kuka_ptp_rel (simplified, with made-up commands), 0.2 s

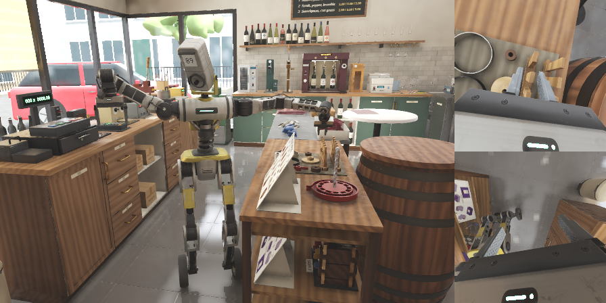R joints 19 122 -5 102 123 -98 8, 303 -453 376, 0 0 -100, 0 -100 0, 110. L joints 91 125 -94 78 -119 98 109, -23 742 183, -49 20 -85, 38 92 0, 30. Torso joints 426. Base. Camera 1791 -193 645, -94 17 -28, 18 98 -2

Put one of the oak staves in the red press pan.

L: PTP_REL {A1 -1.92, A2 0.00, A3 4.04, A4 0.39, A5 0.41, A6 2.48, A7 -0.99}
